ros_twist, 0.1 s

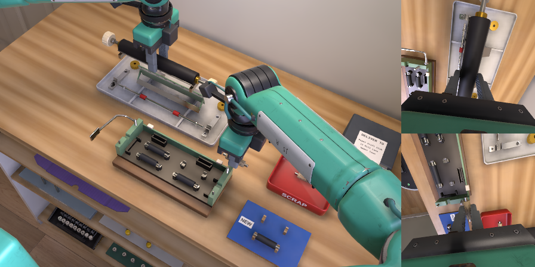R 544 -244 106, -1 1 -100, 100 1 -1, 13. L 665 32 133, -1 0 -100, 100 1 -1, 35. Base. Camera 102 -382 812, 52 27 -81, 51 -86 5

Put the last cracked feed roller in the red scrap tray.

right_twist: {linear: {x: 0.089, y: -0.197, z: -0.008}, angular: {x: 0.00, y: 0.00, z: 0.00}}
right_gripper: {position: 0.000}
left_twist: {linear: {x: 0.000, y: 0.000, z: 0.000}, angular: {x: 0.00, y: 0.00, z: 0.00}}
left_gripper: {position: 0.000}
cmd_vel: {linear: {x: 0.000, y: 0.000}, angular: {z: 0.00}}
